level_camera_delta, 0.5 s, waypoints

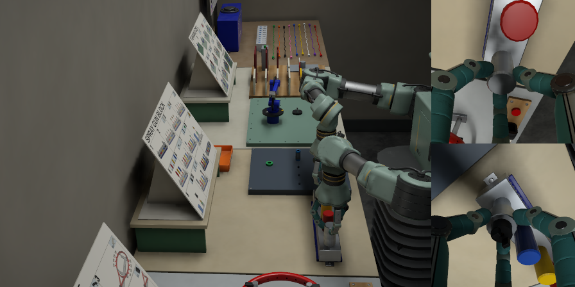R 299 951 1570, 0 100 0, 33 0 -95, 28, tips 0 -24 146, 18 10 146, -19 11 146. L 276 950 1314, 0 100 0, 78 0 62, 25, tips 0 20 146, 22 -7 146, -13 -13 146. Base. Camera 1037, -2 46 89, 100 5 0

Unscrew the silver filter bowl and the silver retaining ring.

R499499500500360499486t500519492i477486485m524487486 L498499501500360500485t500476487i464510479m524523480 B500500500
